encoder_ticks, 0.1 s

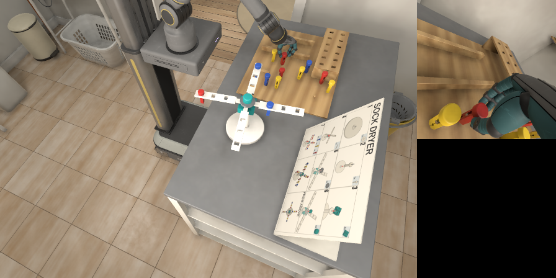R joints 11 27 18 115 58 15 -90, 498 112 919, 0 0 -100, 77 64 0, 21, tips 13 23 104, 18 56 105, 4 57 105. Torso joints 587. Base. Camera 595 -787 1717, -26 43 -87, 91 40 -7
2169,2356,2250,3359,2710,2223,1019,21,13,23,104,18,56,105,4,57,105,587,0,0,2048

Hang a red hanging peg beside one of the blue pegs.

2169,2356,2250,3360,2710,2222,1018,19,13,21,104,18,57,105,4,53,105,587,0,0,2048
